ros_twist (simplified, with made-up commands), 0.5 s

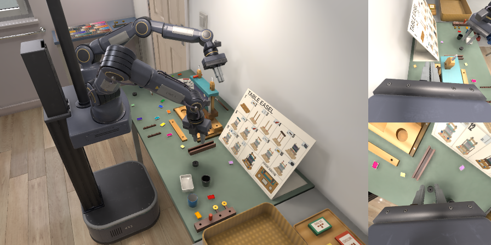R 377 -469 124, 15 8 -99, 60 -80 3, 25. L 600 -261 256, -2 -74 -67, -100 6 -4, 2. Base. Camera -22 -1257 911, 31 73 -62, 91 -41 -4

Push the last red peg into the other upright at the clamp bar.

right_twist: {linear: {x: -0.092, y: -0.274, z: -0.036}, angular: {x: -0.48, y: 0.52, z: 0.39}}
right_gripper: {position: 0.025}
left_twist: {linear: {x: -0.039, y: -0.021, z: 0.000}, angular: {x: -0.04, y: 0.05, z: 0.10}}
left_gripper: {position: 0.006}
cmd_vel: {linear: {x: 0.000, y: 0.000}, angular: {z: 0.000}}
